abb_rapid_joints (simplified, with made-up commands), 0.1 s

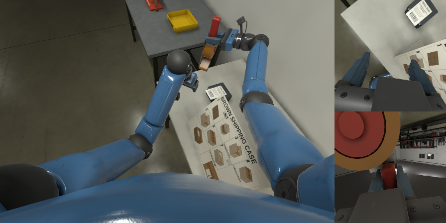R joints 17 50 48 76 -79 95, 784 -210 1162, 50 84 -21, -87 48 -11, 26. L joints -34 28 108 -1 -112 4, 530 -84 1109, 35 -21 -91, -50 -87 2, 80. Torso joints 747. Base. Head 0 61. Camera 96 0 1654, 48 0 -88, 0 -100 0
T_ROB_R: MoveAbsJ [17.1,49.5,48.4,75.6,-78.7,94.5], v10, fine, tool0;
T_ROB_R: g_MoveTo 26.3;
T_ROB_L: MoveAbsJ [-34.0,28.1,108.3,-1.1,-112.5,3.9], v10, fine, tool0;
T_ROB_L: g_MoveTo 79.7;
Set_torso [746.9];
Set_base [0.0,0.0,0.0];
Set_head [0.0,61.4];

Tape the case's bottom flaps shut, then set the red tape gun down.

T_ROB_R: MoveAbsJ [17.1,49.1,49.7,75.5,-78.9,95.0], v60, fine, tool0;
T_ROB_R: g_MoveTo 0.2;
T_ROB_L: MoveAbsJ [-34.0,28.0,108.6,-1.1,-112.6,3.9], v20, fine, tool0;
Set_head [0.1,61.3];
